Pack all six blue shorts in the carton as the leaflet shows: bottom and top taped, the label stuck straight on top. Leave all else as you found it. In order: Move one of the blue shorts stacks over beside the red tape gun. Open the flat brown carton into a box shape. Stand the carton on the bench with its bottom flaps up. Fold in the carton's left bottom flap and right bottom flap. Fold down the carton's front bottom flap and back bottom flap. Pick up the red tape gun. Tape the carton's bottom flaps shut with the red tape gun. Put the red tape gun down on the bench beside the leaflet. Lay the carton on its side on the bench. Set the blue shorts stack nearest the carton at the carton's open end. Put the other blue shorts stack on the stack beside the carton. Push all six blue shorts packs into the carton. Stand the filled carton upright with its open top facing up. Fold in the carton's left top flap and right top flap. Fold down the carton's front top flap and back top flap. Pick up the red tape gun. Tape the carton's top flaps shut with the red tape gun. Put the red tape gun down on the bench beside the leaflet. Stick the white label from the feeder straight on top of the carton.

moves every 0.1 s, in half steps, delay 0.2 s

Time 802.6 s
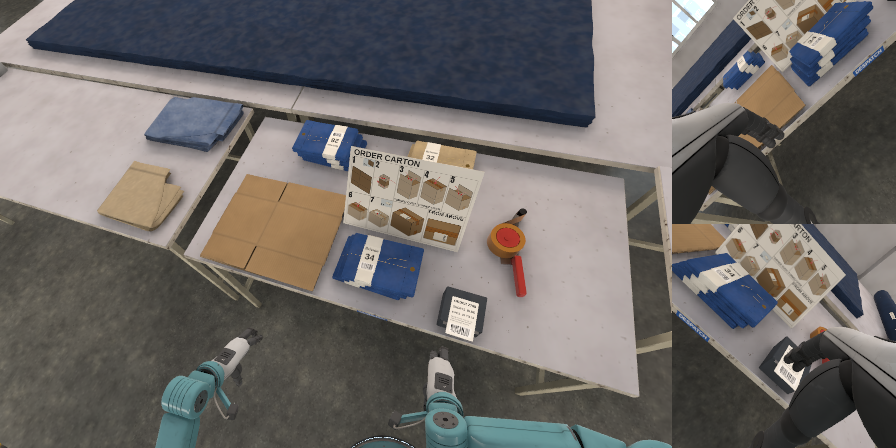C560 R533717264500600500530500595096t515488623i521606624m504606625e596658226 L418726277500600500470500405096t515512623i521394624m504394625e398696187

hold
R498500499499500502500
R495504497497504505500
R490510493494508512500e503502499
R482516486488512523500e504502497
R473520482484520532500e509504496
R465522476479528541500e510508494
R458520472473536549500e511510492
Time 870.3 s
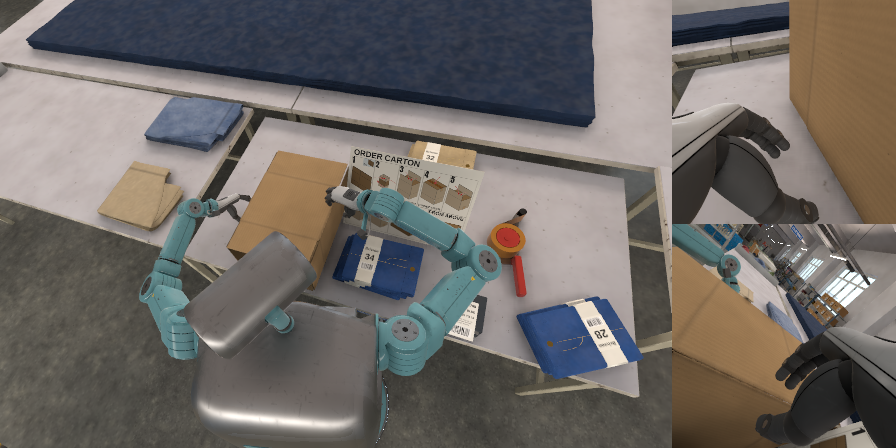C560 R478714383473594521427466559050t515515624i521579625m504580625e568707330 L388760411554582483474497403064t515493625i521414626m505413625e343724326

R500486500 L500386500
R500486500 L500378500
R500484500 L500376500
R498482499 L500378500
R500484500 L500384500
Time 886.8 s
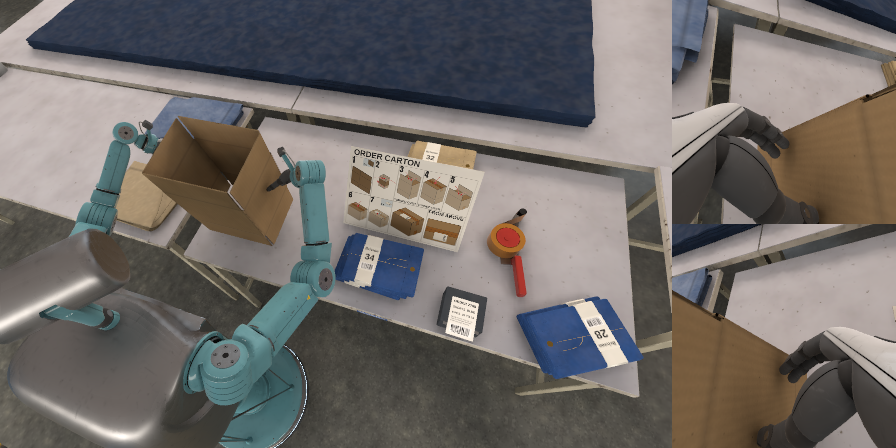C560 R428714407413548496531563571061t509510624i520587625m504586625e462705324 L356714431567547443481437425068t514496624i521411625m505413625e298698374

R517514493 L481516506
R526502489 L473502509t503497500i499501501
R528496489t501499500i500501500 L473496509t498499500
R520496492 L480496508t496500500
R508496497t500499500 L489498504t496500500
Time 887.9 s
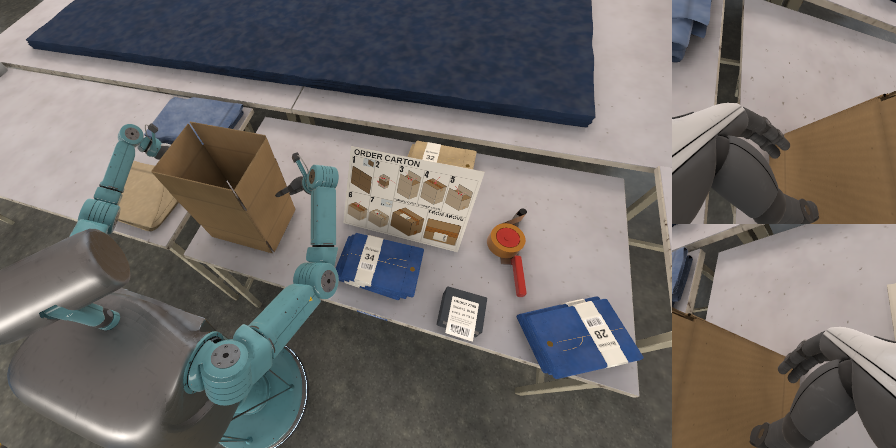C560 R434719405411545492529568568063t515508624i521586626m504586625e464705323 L350719433566545440482432429064t516492624i521414626m505413625e298696374

R547452483t500504500i500496500m500495500 Lt500496500i500505500m500505500
R571446475t500504500i500496500m500495500 Lt500496500m500505500
R590450469499500502500t500504500i500496500m500495500 Lt500496500i500505500m500505500
R596462466t500504500i500495500m500495500 Lt500496500i500505500m499505500
R595472467t500504500i500495500m500495500 Lt500496500i500506500m499505500
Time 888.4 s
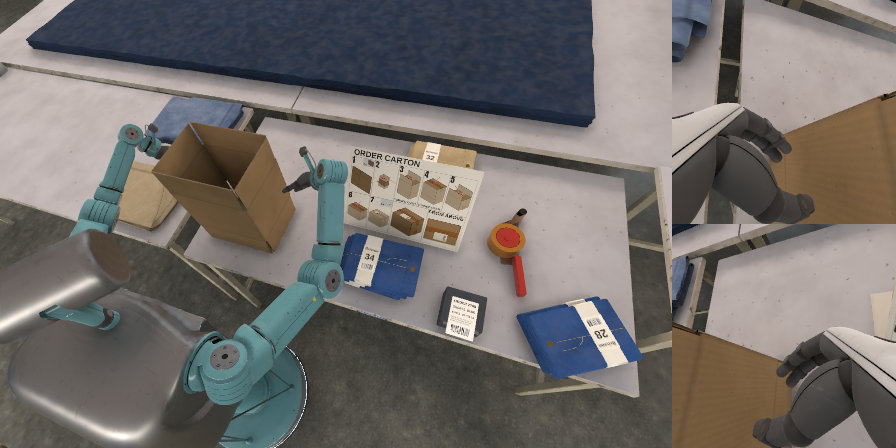C560 R443710402411546493529567568050t515514625i521580626m504578625e469701322 L350719433566545440482432429050t515485624i521420626m505421625e298695374

R582482472t500504500i500494500m500495500 Li500506500m500505500
R557492480t500504500i500494500m500495500 Lt500496500i500506500m500505500
R532498489t500504500i500494500m500495500 Lt500496500i500506500m500505500
R513500496t500504500i500494500m500495500 Lt500496500i500506500m500505500
Rt500505500i500493500m500495500 Lt500496500i500506500m500505500
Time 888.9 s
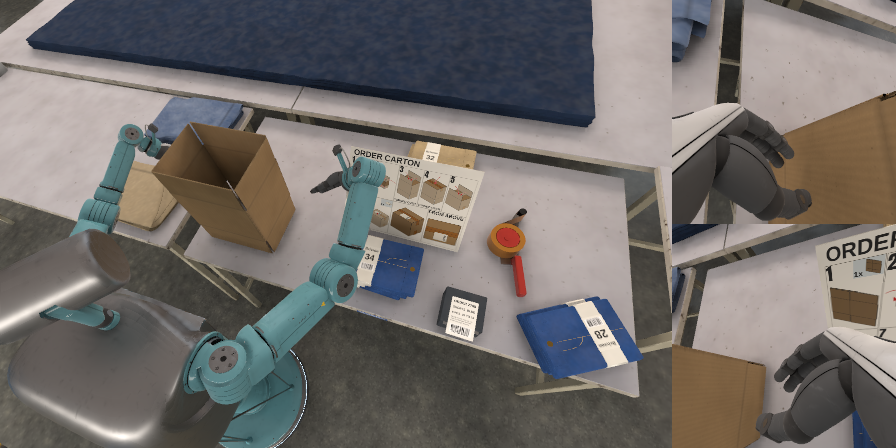C560 R466703394411545492528568568035t515520625i521572626m504570625e478693318 L350719433566545440482432429035t515479624i521430626m504429625e298696374

Rt500505500i500493500m500495500 Lt500496500i500506500m500505500
Rt500505500i500493500m500495500 Lt500496500i500506500m500505500
Rt500505500i500493500m500495500 Lt500496500i500507500m500505500
R498488499t500505499i500493499m500495500e496490500 L500488500t500495500i500507500m500505500e507490499
R498470499501500498500t500505499i500493499m500495500e487470503 L498470499t500495500i500507500m500505500e516474495
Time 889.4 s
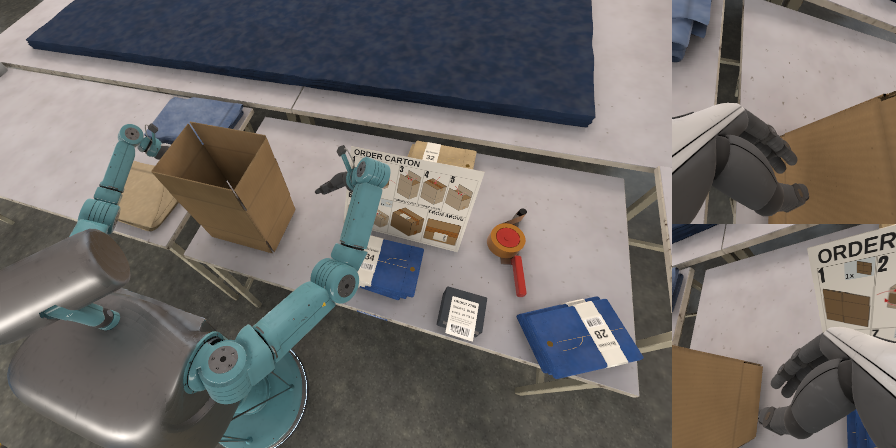C560 R467703393411545492528568568020t516527625i521561626m504562625e478692317 L350719433566545440482432429021t515474624i521439626m504437625e298695374

R499454497t500505500i500494500m500495500e482452504 L499454497t500495500i500507499m500505500e523456494
R498450499i500495500m500495500e479444505 L501452498t500495500m500505500e525446495
R499458502t499503500i500496500m500495500e479446505 L502456501t500495500m500505500e522446496
R501470503t499505500m500495500e480452503 L502468501t500495500m500506500e522448496
Rt500505500e483466503 L502486501t500495500i500501500e521462495
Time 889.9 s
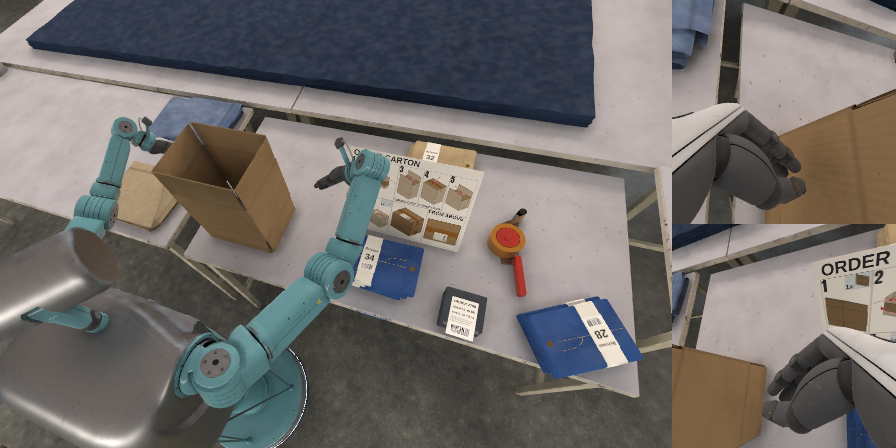C560 R467693393411545493529567568004t516534624i521552626m504554625e474681319 L350709433566545440482432429005t515466624i521449625m504445626e304684373

Rt500505500 Lt500495500e513484497
R501504503t500505500 L499504502t500495500
Rt500504500 Lt500498500
R500496500500500500500t501511496i499492497m500497498 Lt501488496i499508497m500503498
Rt503522490i498485493m500493496 Lt502477490i498516493m501507496
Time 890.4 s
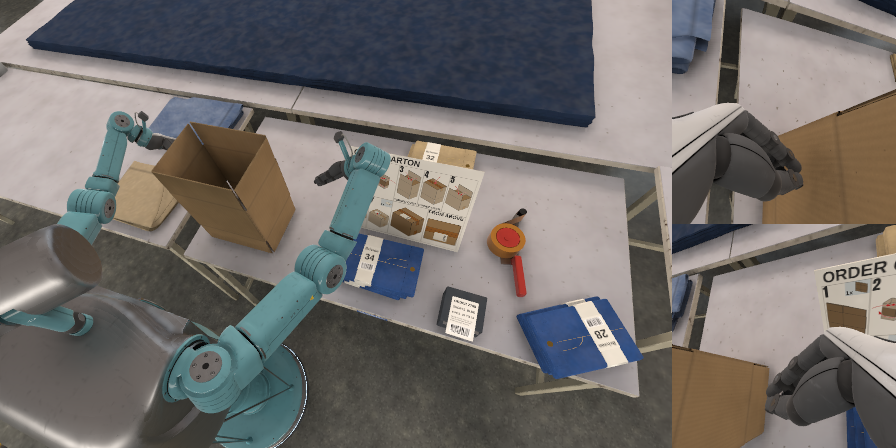C560 R467691393411545492529568568000t515539625i521551626m504550625e472677319 L350707433566545440482432429000t515461625i521449625m504450626e307679373

Rt502519492i498486494m500494497 Lt503477489i498516493m501507496 B501502500
Rt502511496i499491496m500497499 Lt502486494i498510495m500503498 B508509501
Rt501501499i501497499m500501500 Lt501496498i499504498m499500500 B518519501
Rt501500499i501498499m500501500 Lt500501500i500501500m499499501 B525527502
R496502507t501500499i501499499 Lm500499501 B525527502
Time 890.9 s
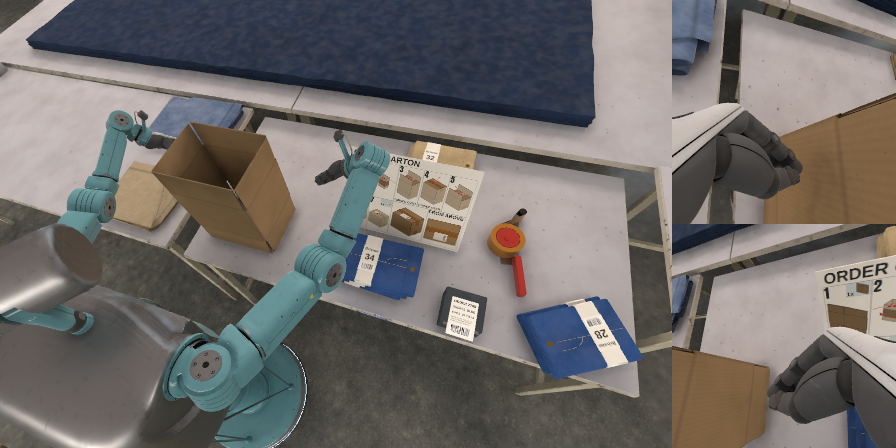C560 R466690394411545492529568568000t514543623i520550625m504548624e471677321 L349706434566545440482432429000t515456623i522450625m505452624e305679375

B517519501
Lt500499499
hold
Ri499498500 Lt500498499
hold
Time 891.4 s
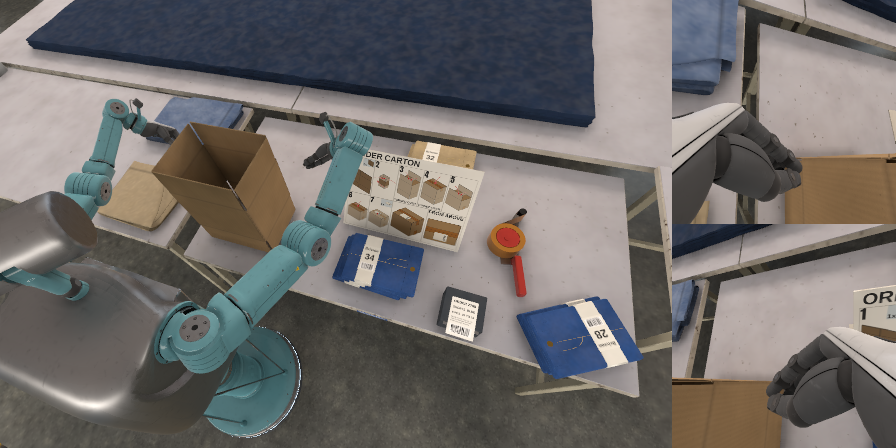C560 R457691410411545492528568568000t515541623i522551625m504549624e463676335 L340707448567545440482432429000t515459624i522449626m504451625e298679388

hold
Li499502499
Rt501502500
hold
Ri500498499
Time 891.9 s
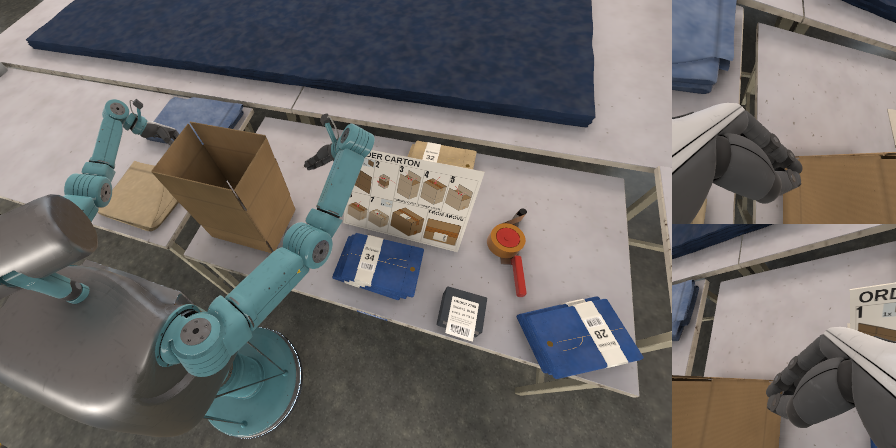C560 R458690408411545492528568568000t514541623i521551626m504549624e464676334 L341707447567545440482432429000t514460623i522450625m504451625e298679387

hold
hold
hold
Le485494499
Le478490500
Le478488500
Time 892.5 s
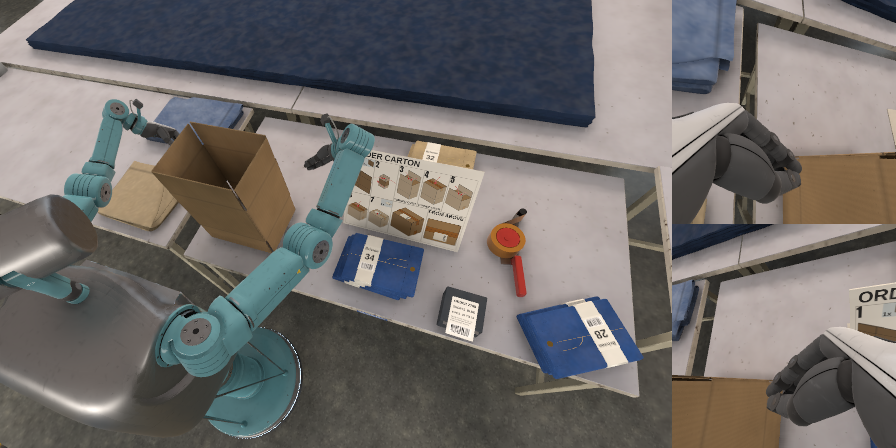C560 R458690408411545492528568568000t515541624i522551625m504549624e464676334 L341707447567545440482432429000t514460623i521450625m504451625e298679387

Le479486501
Lt501497499e482486500
Rt501502499 Le484486501
Le484484501
Rt501503500i499497499 Le487482500
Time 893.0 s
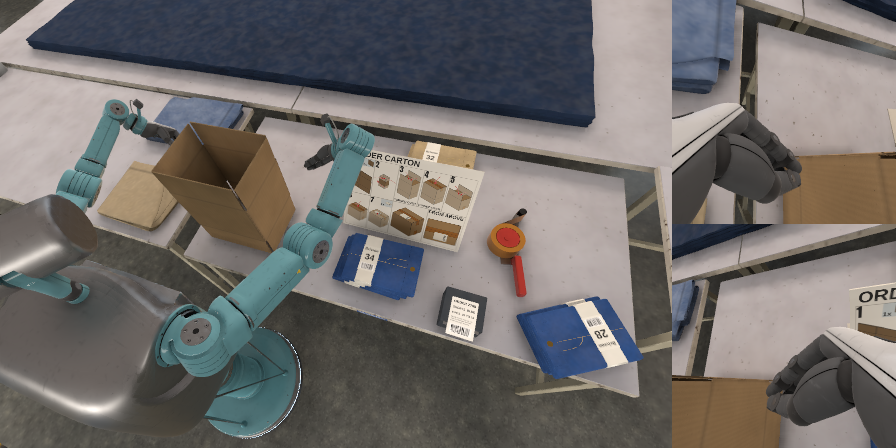C560 R458690408411545492528568568000t515541624i522551625m504549624e464676334 L341707447566545440482432429000t514459623i521450625m504451625e292675387

Lt501497500e488482501
Le490482502
Rt501502499 Le490482502
Ri500497499 Le493480501
Le495478502
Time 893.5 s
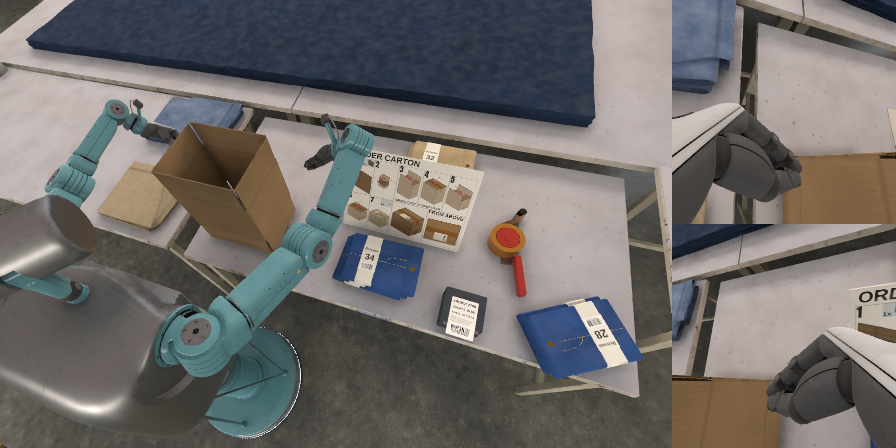C560 R458690408411545492528568568000t515541624i521551626m504550624e464676334 L341707447567545440482432429000t514459624i521450625m504451625e289671387

Le496478500
Le497480501
Le499480502
Le500480500
Le502480501
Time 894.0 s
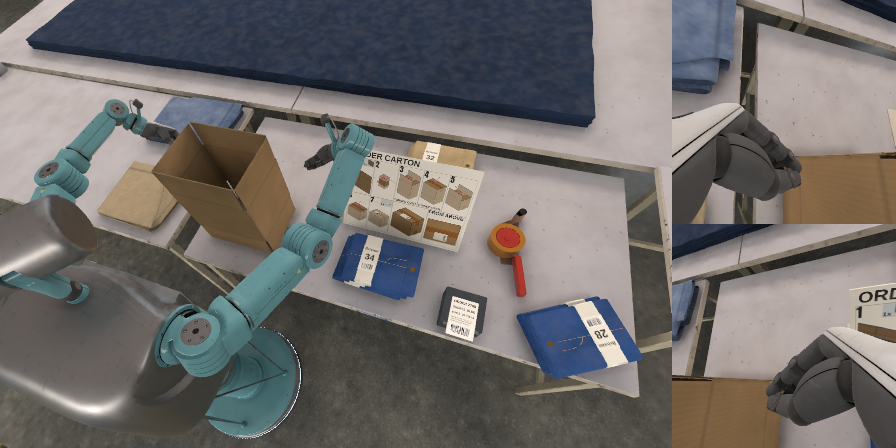C560 R458690408411545492528568568000t515541624i522551625m504550624e464676334 L341707447567545440482432429000t514459624i521449626m504451625e288665388

Le504480502
hold
hold
hold
hold
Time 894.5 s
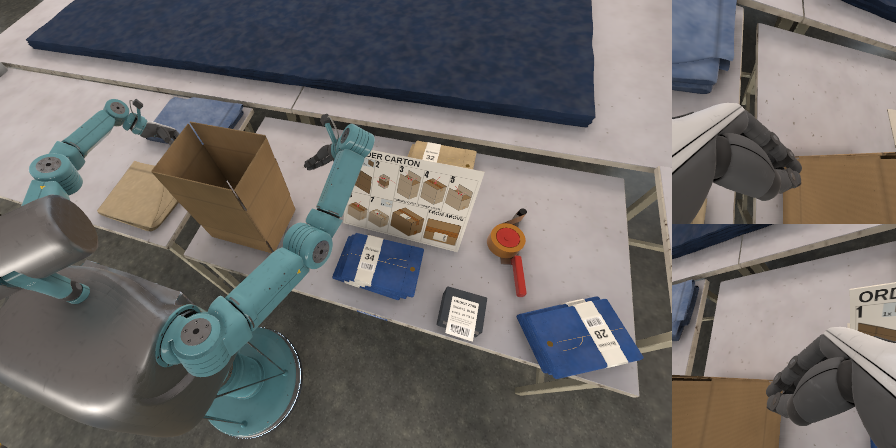C560 R458691408411545492528568568000t515541624i522551625m504550624e464677334 L341707447567545440482432429000t514459624i521449626m504451625e288661388

Re507496495
Re517492488
Re522488484
Re524486483
Re522482484 Li500502499
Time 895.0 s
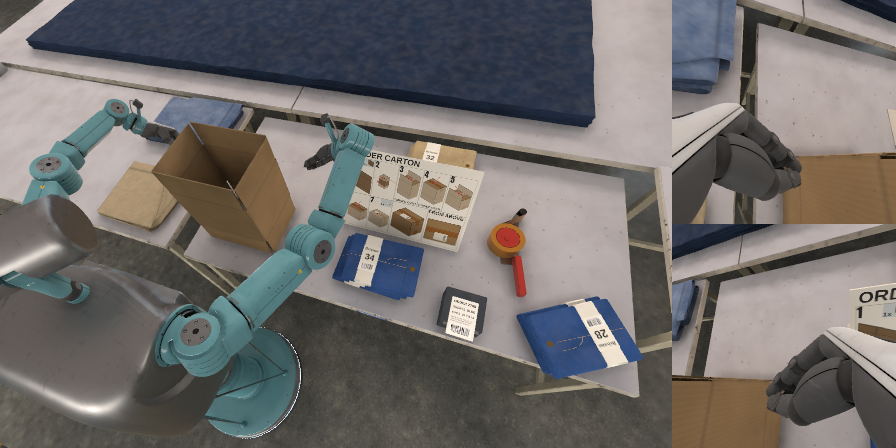C560 R458691408411545492528568568000t515541624i522551625m504550624e466675332 L341707447567545440482432429000t514459624i521449626m504451625e288661388

Re521482486
Re519480485
Re518478487 Lt500498499
Re515476488
Re514476489
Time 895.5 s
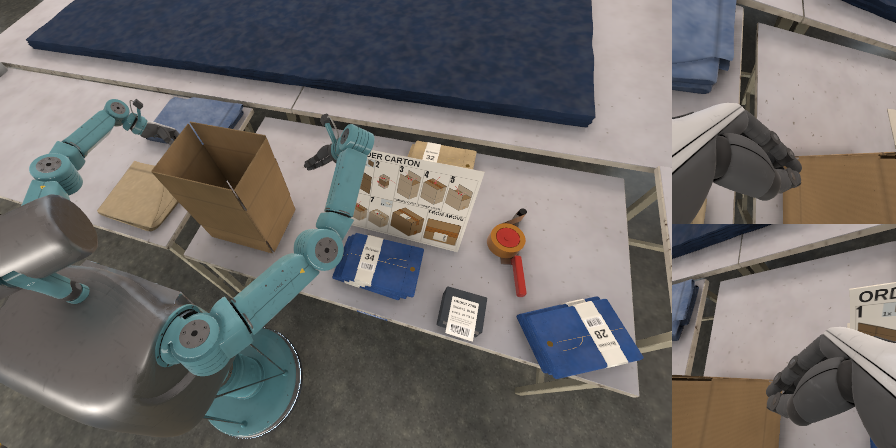C560 R458691408411545492528568568000t515541624i522551625m504550624e471671329 L341707447567545440482432429000t515459624i522449625m504451625e288661388

Re512474490
Re511474492
Re508472493
Re506476492 Lt501498499
Re504472496
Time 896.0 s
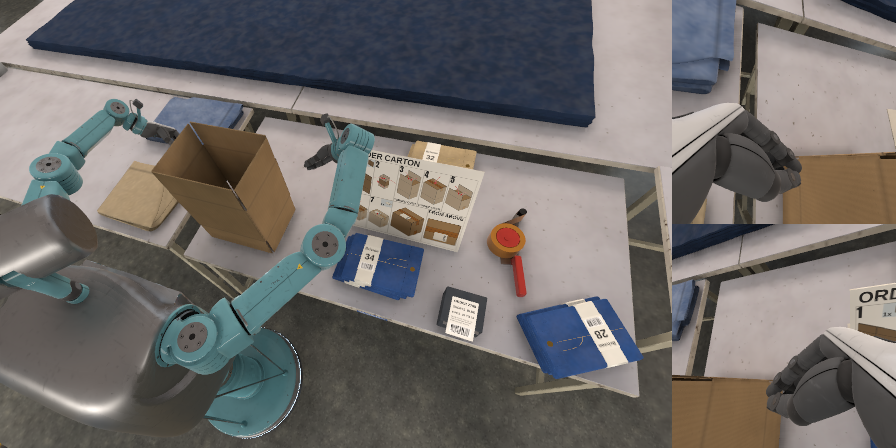C560 R458690408411545492528568568000t515541624i522551625m504550624e474664326 L341707447567545440482432429000t514459624i522449625m504451625e288661388

Re503472495
Re501470498
Re499470497
Re497472501
Re496472500
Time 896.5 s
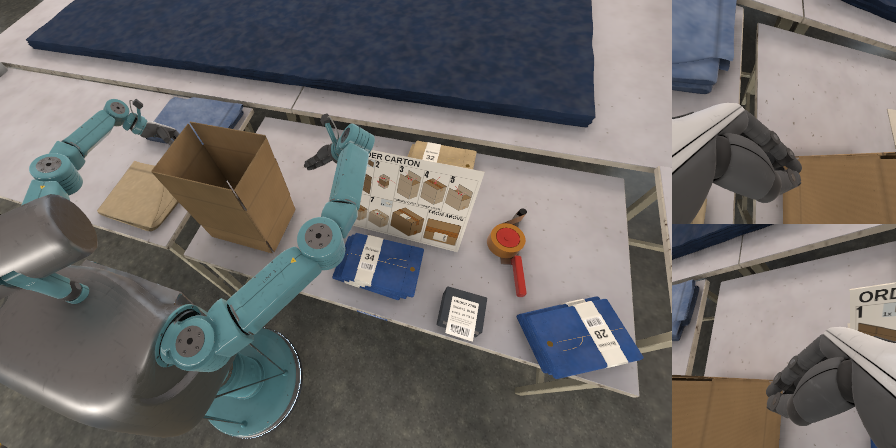C560 R458690408411545492528568568000t515541624i522551625m504550624e475655325 L341707447567545440482432429000t515459623i522449625m504451625e289661388

Re495474502
hold
hold
hold
R496500498505496498500 L502496496505504498500t501497500i499503499
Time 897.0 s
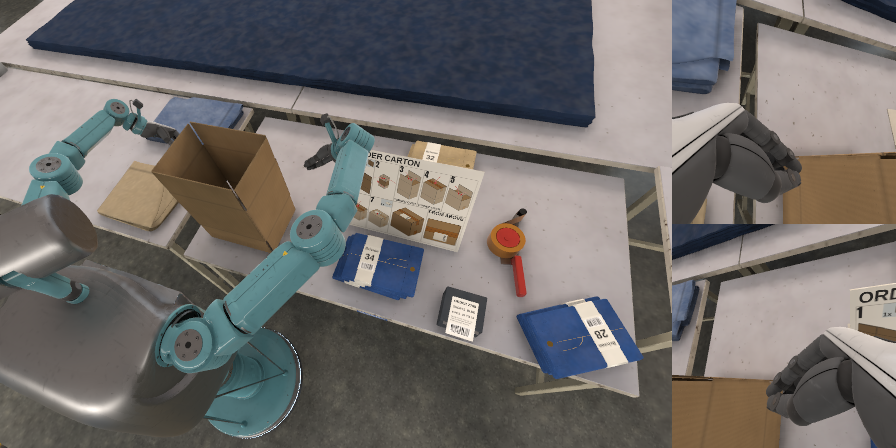C560 R458690408411545492528568568000t515541624i522551625m504550624e474651325 L341707447567545440482432429000t515459623i522449625m504451625e288661388

R491498495515490497500 L502492492514510494500
R484492492529482492500 L503484486528518489500
R479488489539476489500 L503478481539524486500e439502483
R475488487546470485500 L503472477546528485500i500503499
R473488486547468486500i500498499 L502472474547530483500
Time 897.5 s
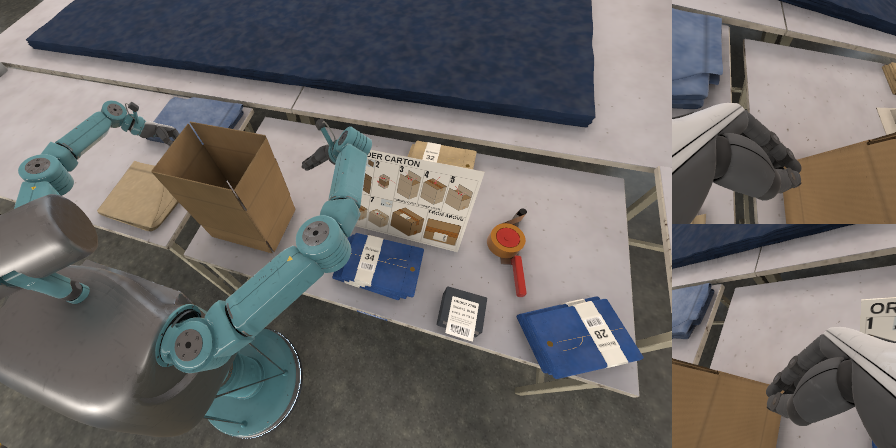C560 R455689407415552491523552582000t515541624i522551625m504550624e479651319 L342704444563552441469448421000t515459624i521449625m504451625e279660385

R473488486547468486500 L504472475547532483500
R474488485547468486500 L504472475547532483500
R474488485549468487500 L502472474548532482500
R474488485549468487500 L503472472548532482500
R472488484547468486500 L503474472548532484500
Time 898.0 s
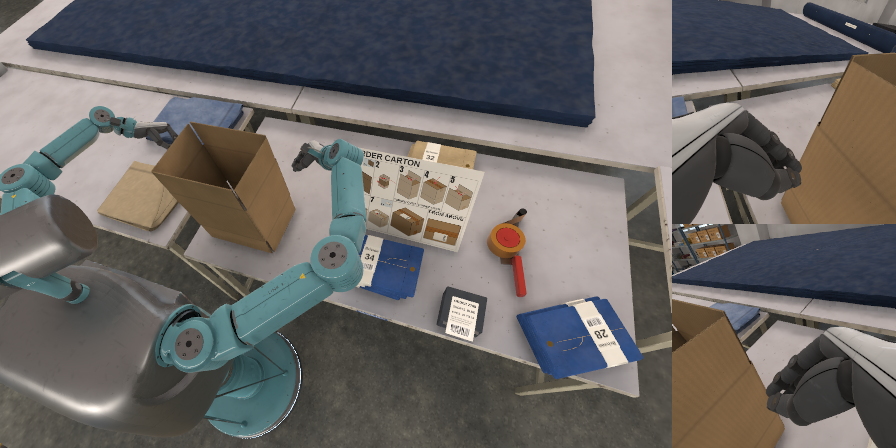C560 R449687403425566493502513599000t515541624i522551625m504550624e484653312 L342698439556566449443487419000t515459624i521449625m504451625e269662381

R472490484547468486500 L502474474547532483500t500498499e477508484
R474490485549468487500 L502474474548532482500e481508488
R474490485549468487500 L503474472548532482500
R474490485548468484500 L503474472547532483500t501498499
R472490484548468484500 L502474474547532483500i500502499
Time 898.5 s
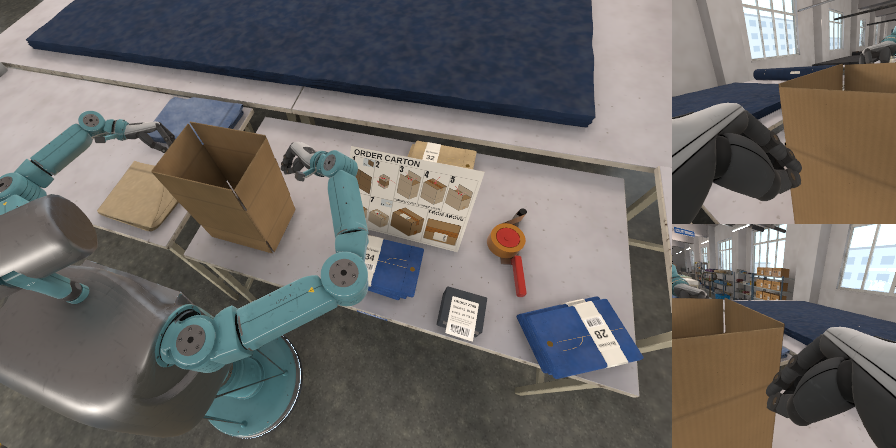C560 R442684400435576504472471591000t515541624i522551625m504550624e487660306 L343691432555576465423530443000t514459624i521449625m504451625e261665376

R472492484549468487500 L502476474548532484500
R475492483549468487500 L503476472548532482500e496528494
R475492483547468486500 L502476474545530482500e500530496
R476492486542470488500e492532507 L501478476541528485500e503522499
R482494491531478491500e491532509 L500484482532522489500
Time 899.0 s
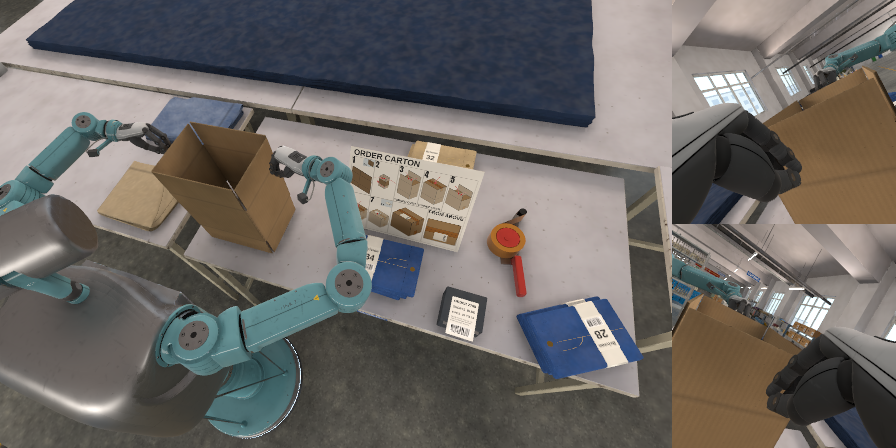C560 R435682395442578524441440554000t515541624i522551625m504550624e488669304 L344683425561578485420560491000t515459624i522449625m504451625e259671374

R489498495519486494500i499497499e494520508 L501490489522514493500
R495500497511494496500t501503500
R498500499
hold
Rt501502499
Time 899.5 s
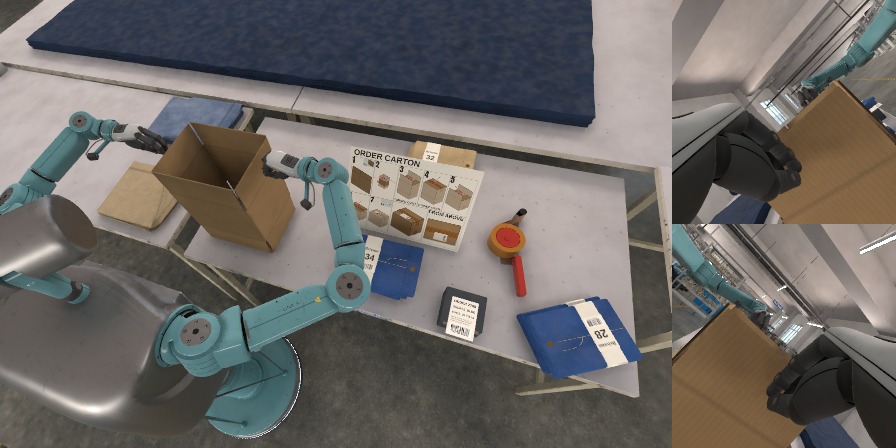C560 R432681394443576531432436536000t515541624i521551625m504550624e487673305 L344681423564577492424564510000t515459624i522449625m504451625e259673373

R497500501 L503500499
R485498503498500499500 L513498496t501497499i499503499
R469496509497500496500 L532498489501500503500
R441498519493500487500 L559498481502500514500
R418502528488500476500 L582502475503500529500
R408516532482500464500e465444570 L592516473507500539500e549460536
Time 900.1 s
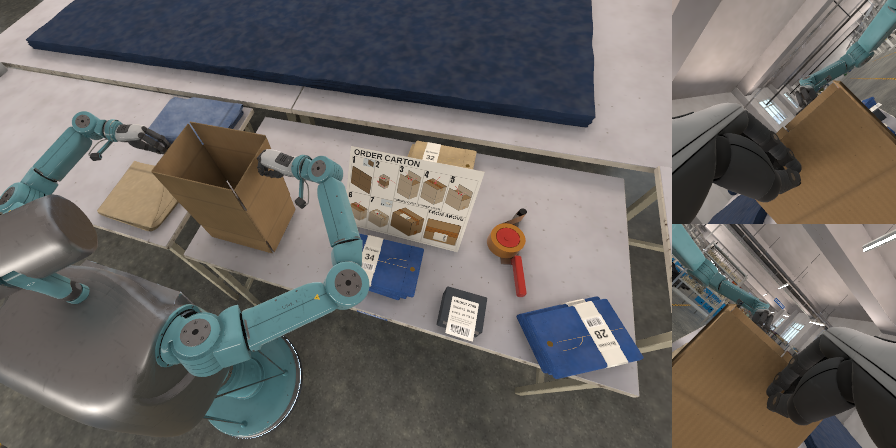C560 R426681396446580528430439537000t515541624i521551625m504550624e485672309 L351681420560579492421561510000t515459623i521449625m504451625e261672375

R411534529477500457500e455436576 L590536474508500547500t501498500i500501500
R425558525474500453500t501503499i500501500e447444574 L576558478508500551500t501497499
R440574521474500453500e441456569 L562572484507500553500
R461578514476500454500 L539576490507500553500
R483578507474500453500t502509497i500496499m501498500 L518578496507500553500t502490497i500504498m500502499
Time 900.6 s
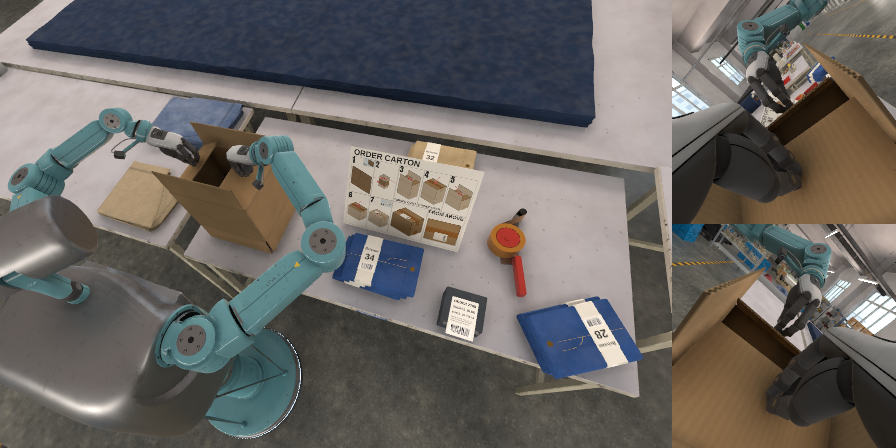C560 R407691403481598510414478545000t514539624i521550625m504549624e473658328 L370691414522597497403522513000t514461624i521451625m504451625e277662385

R504574502475500452500t503521491i499486494m501493497 L499576502507498553500t503478491i498514493m501507496
R517568497475500452500t505532482i498478488m501489494 L485570508507498553500t505467482i497522488m501511493
R530560493476500454500 L471560512508500551500t506468482e550480507
R536550491480500461500t503520489i496488494m500491496 L464552513506500546500t505475487i495518491m500511495
R534536490486500470500t503511494i499492497m500493498 L465536511503500533500t504480491i497515493m499510496
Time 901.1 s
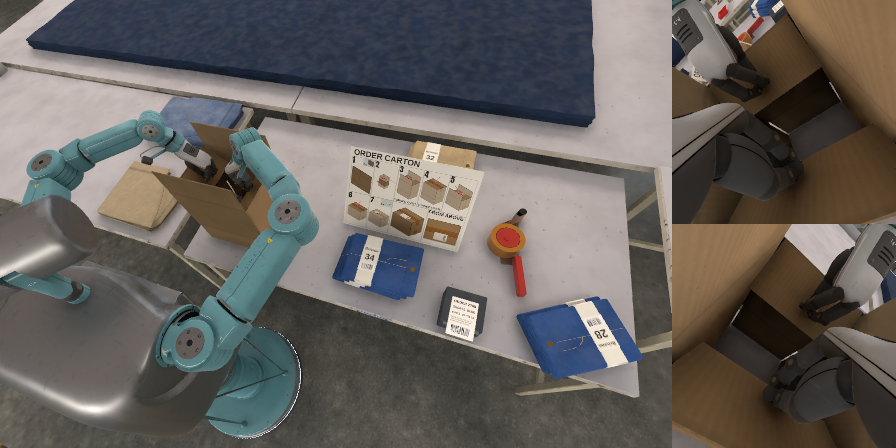C560 R408708402519598490413522545000t514548621i523545623m504549624e460653338 L369708415479598503403479513000t514453622i523453624m505451624e291658388

R529524492491502482500t502504497i502496499m501495499 L470524510503500521500t504485493i498513494m499508496
R518510496496502491500t501496500i502501501m502499500 L483510507t503489496i498510496m500506497
Rt499493501i500505502m500500501 Lt504494498i500507497m501504498
Lt505497499i503506498m500502498
R500502500t500498501i499500500m500499500 Lt504496499
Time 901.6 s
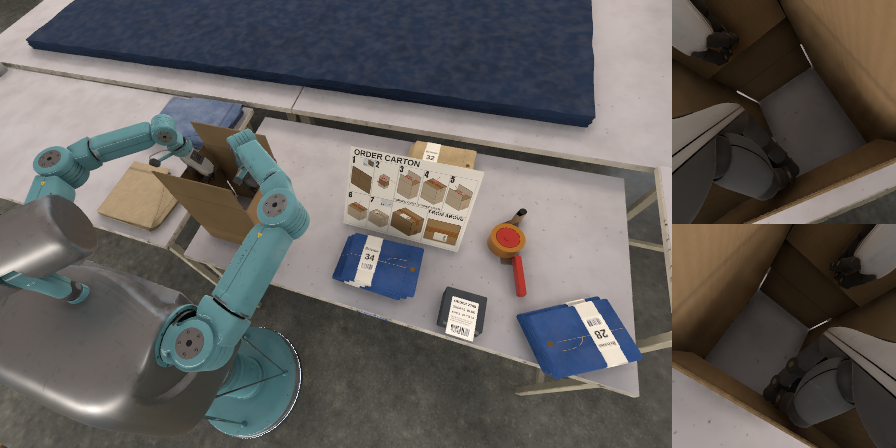C560 R416714400538590480420543543000t513546620i523546624m503548625e454652341 L361714417458591506410458512000t512454622i519450625m504450626e297656389

Lt503499500i500504498m501504498
Rt501499501i499499499 Lm501502499
Rt502500501m501499499 Lt503498500i499505498
Lt503496499i499506498m500503498
Ri499499500 Li499507497
Rt502501501i499500500m501499499 Lt503495498i499508497
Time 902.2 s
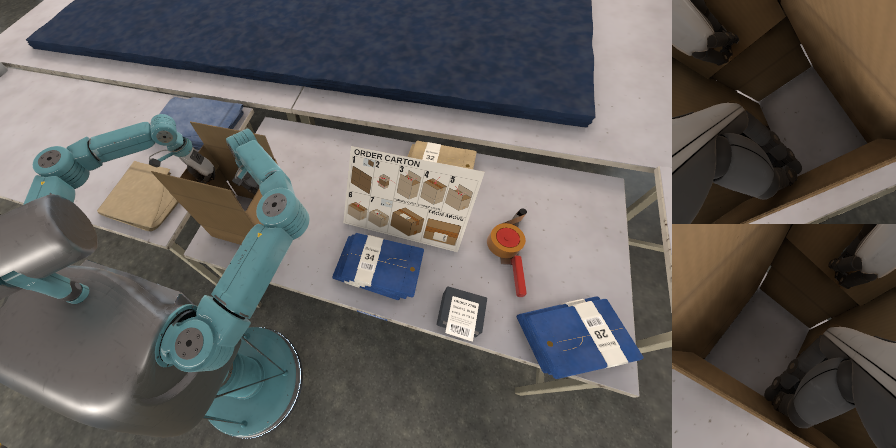C560 R415714400538590480420543543000t513546621i522546624m503549625e454652341 L361714417458591506410458512000t513454622i522449625m504450626e296656389

Rt502502500 Lt503498500i499506498m501505499
Rt503500501i498497499m500497499 Lt503500500i499505498m501504499
hold
hold
Lt502498499m500504498
Rm501497498 Lt502499500
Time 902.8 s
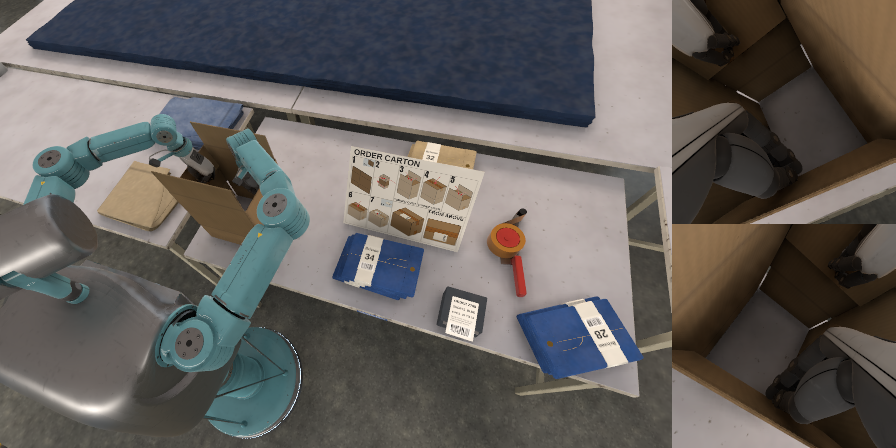C560 R415714400538591480420543543000t512547622i521548625m503550626e454652341 L361714417458591506410458512000t513454622i522450625m504450626e296656389

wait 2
Rt503500500i500497498m501498498
Rt503501500
Rt503502500i499496498m501497498
Rt504503499i499496498
Rt504504499i499496498m500496498
Rt504505498i499495497m500495497
Rt504506498
Rt504507498i499494497
Rt504508497m501494497
Rt505509497i499493497
hold
Rt505511495i499490495m501492496
Rt505508497i499491496m501492497
Rt504503499i498495498m500494498
Rt502499501i497499500m500496499
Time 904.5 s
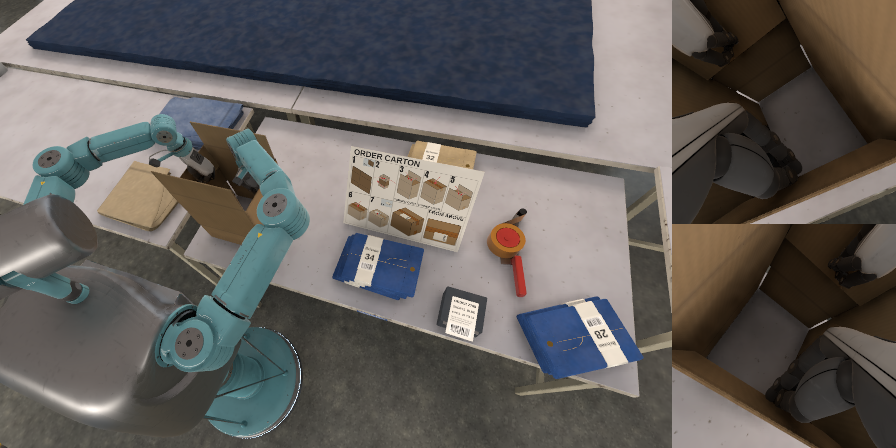C560 R415714400538591480420542543000t513548621i523545624m504550626e454652341 L361714417458591506410458512000t513455623i522450625m503451626e296656389

Rm500496498
Rt503497501i500502500m501499498
hold
Rt504499501
Rt504503500i499498499m500496498
Rt504505499i499497498m500495498
Rt504502500i499498499
Rt505506498i499493497m501492497
Rt505507498i499492497
R500500500t505508497i499491496m501491496 L500500500
R492494503502500505500t504504499i500495498m501493497 L508494497498500495500
R484486505505500512500t504500500i500497499m501495498e507496495 L516486495497500487500
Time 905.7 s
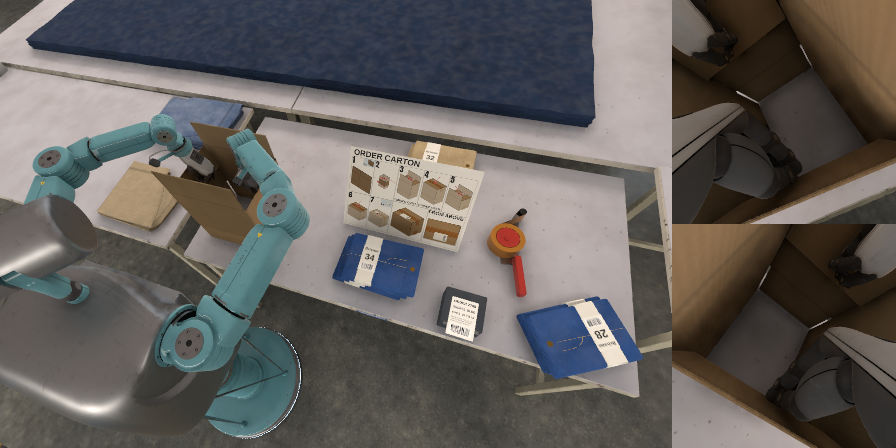C560 R415714400538591480420542543000t511548622i520546624m503551626e454652341 L361714417458591506410458512000t513455623i522450625m503451626e296656389

R474474507511500522500e515492492 L527474491497500476500
R466462510516500531500 L533462488497500467500
R467452508519500537500 L530452489494500459500
R474446507522500540500 L524448492494500454500
R485442503521500542500 L513444496494500454500e447512489
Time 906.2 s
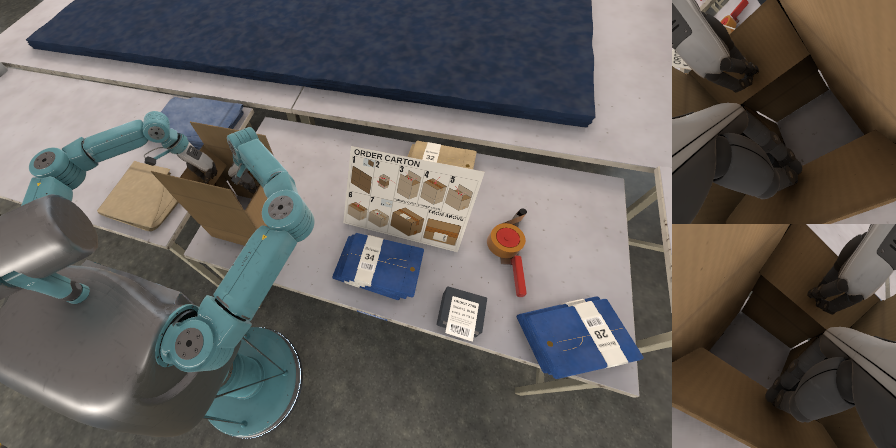C560 R408708402521597489414523546000t511547622i521546624m503551627e458652339 L368708415477597503404477513000t513455623i522450625m503451626e293657389

R496440498521498542500t504497502i500503501m501499498 L502440496494500454500i499504498m501501498e446512486
R507440495520500539500t504496502i500504501 L493440501493500456500t503497499i499505498e449516485
R513444496519500534500t503495502i501504502m500500499 L487444503493500461500t502499500i499503499m501501499
R513460496513500527500t502495501 L485460503495500470500t502501500i499502499m500501499
R511472496507500517500i502503501 L487472503498500481500t501502500i500502499
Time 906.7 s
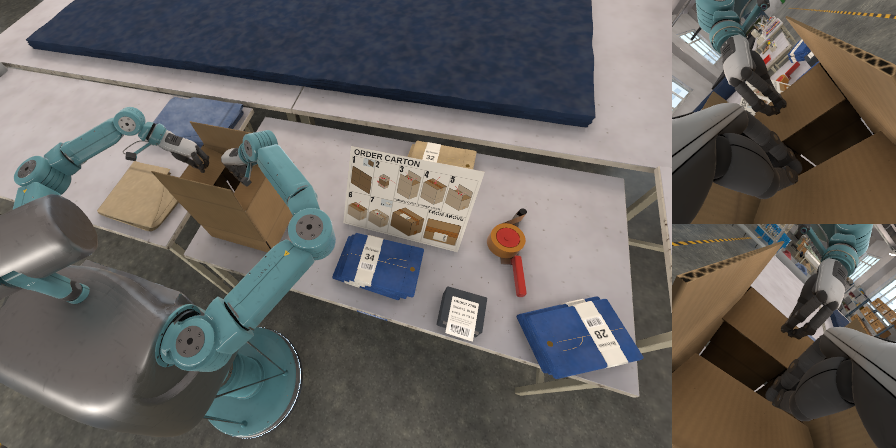C560 R406691403481598510414479546000t512547622i521547625m503552626e472658328 L371691414521598497403522513000t513455623i522450625m504450625e278661385

R506488496503500508500t502496501 L495486502m500501499
Rt502496501i501502501 Lt501502500i500502500
hold
Rt501496500
R500500500 Li500501499m499500500
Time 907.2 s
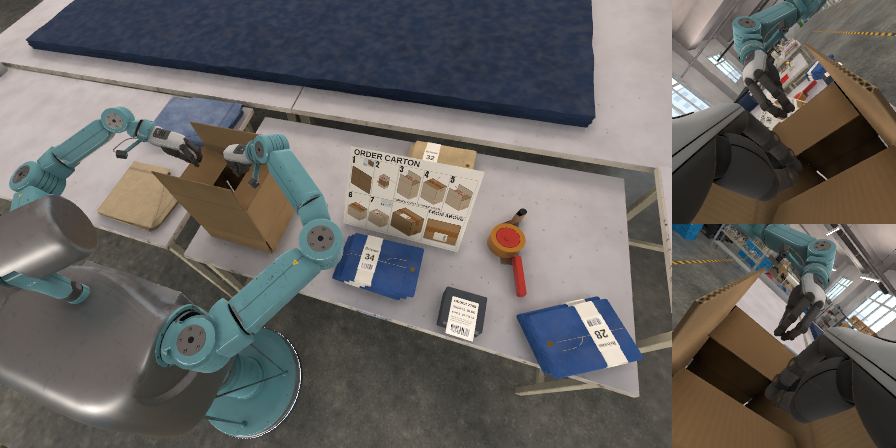C560 R407687402474595514416470545000t512547621i522548625m503552626e475660326 L369687415529595496405530513000t514456622i522449626m504450625e275663384

Ri501502501
R500492500t500496501 L500494500
R499480502 L500480500
R500456500i501503501e497472501 L500456500t501500500m501500500
R500428500e491458504 L500428500
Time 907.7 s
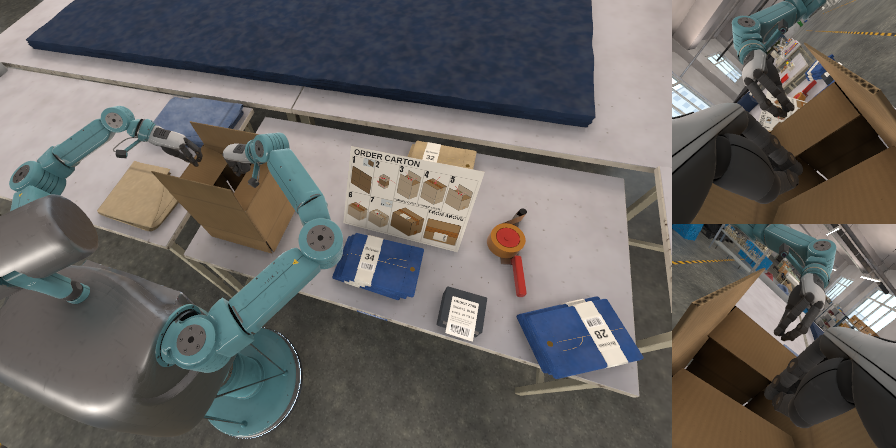C560 R407686402474595514416470545000t512545621i523548625m503551626e475659326 L369686415529596496405530513000t513458623i522452625m503450625e275663384

R500410500i501503501e488454505 L500408500i500498501
R498404499e485452508 L501402498m500501500
R500420500e486460506 L500422500
R500442500 L500442500t501500500
R500470500 L500468500498500499500
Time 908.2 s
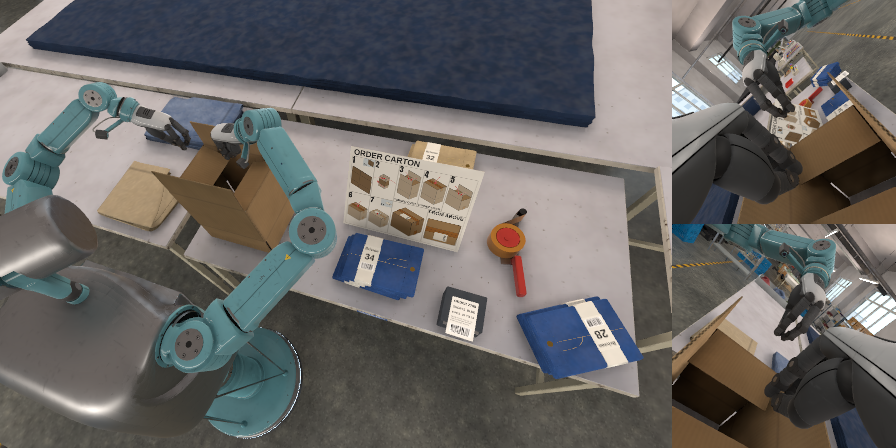C560 R407664403474595514416470545000t513544621i524550626m503551626e472647327 L369664415529596496405529513000t513458623i522451625m504450626e279652385

R500488500
Ri500499500
L500500500
hold
Rt499499501i499500500 B500497502
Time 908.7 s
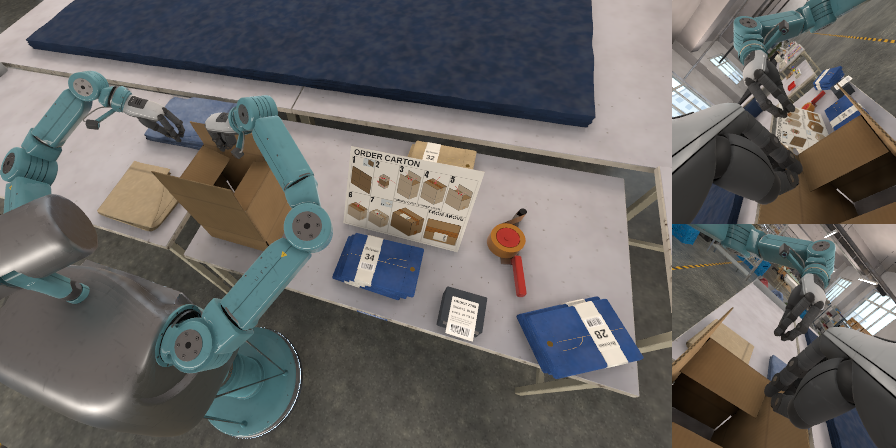C560 R407660402474596514416470545000t513544621i524550626m503551626e471645328 L369660415530595496405530513000t513458623i522450625m504450626e280650385

B500490508
Ri499499500 B501480517
Rm500499499 B502470526
B502460534
Rt499500500 B503452541
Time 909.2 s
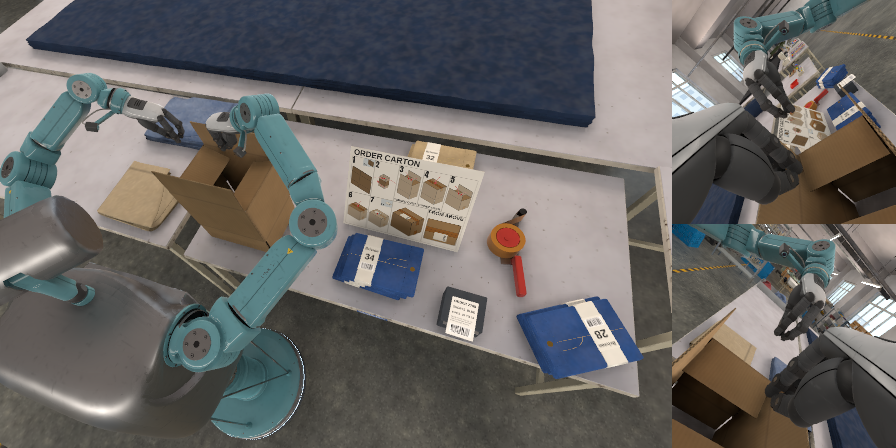C560 R408660403473596513414471542000t512544622i523550626m503551626e474645329 L370660413530595497405530509000t513458623i522450625m504450626e282650381

B504446546
B505441550
L502502501 B505438554
B505436556
Ri500499500 B505435556
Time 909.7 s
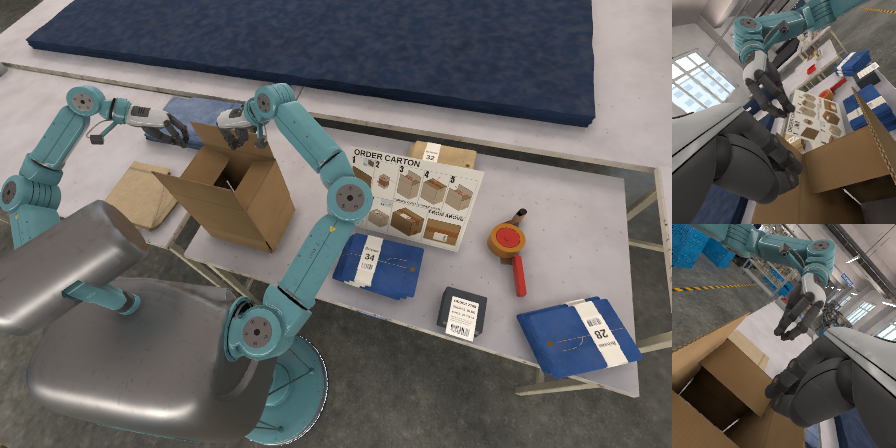C560 R415660404472596508408470526000t512544622i523549625m503551626e491645342 L375660408530595502405530493000t513458623i522450625m504450626e293650362

B505437554
B505440551
Lt501499500 B504445547
B504452542
Ri499499499m501498499 B503460535
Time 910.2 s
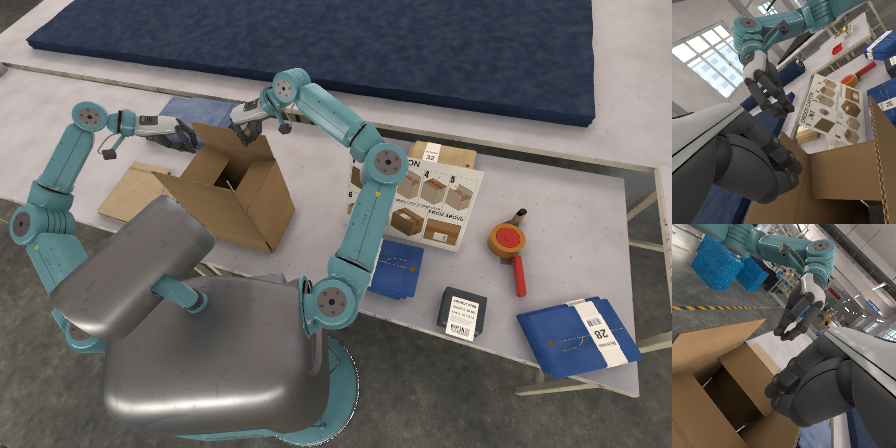C560 R422660407470595502405470506000t512544622i523549625m503551626e509645363 L383660402529595508409530473000t513458623i522450625m504450626e312650340

B502468527
B501478519
Ri499498500 Li500501499 B500488510
hold
hold
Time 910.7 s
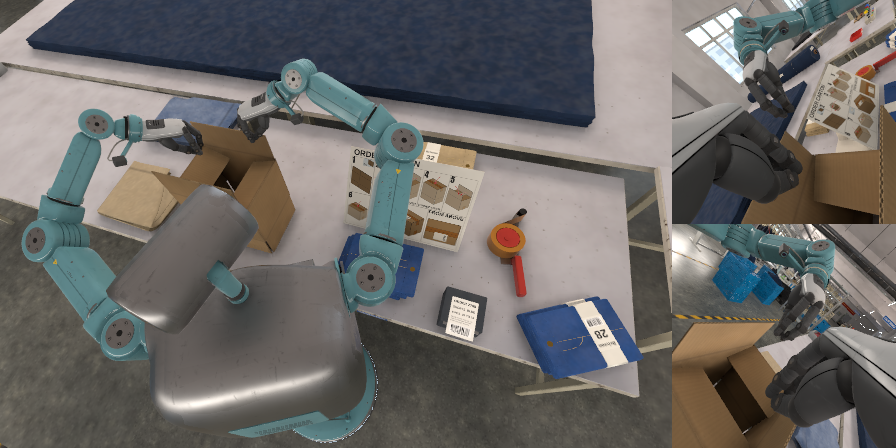C560 R426660409470595498405470496000t512544622i522550625m504551626e518645376 L388660400528595511412530463000t513458623i522450626m504450626e325650330

Li500499500
hold
Li500498500
hold
Lt501499499
